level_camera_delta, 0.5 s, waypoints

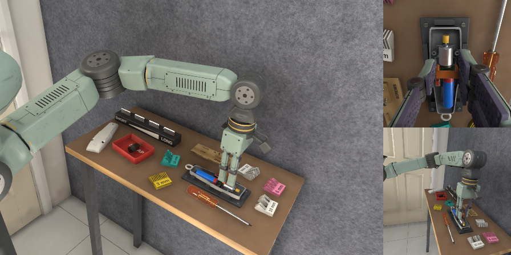R 152 538 620, 0 100 0, -54 -1 -84, 27. Camera 1406, 5 55 84, 100 -9 0

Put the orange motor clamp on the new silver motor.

R504507500500500499492
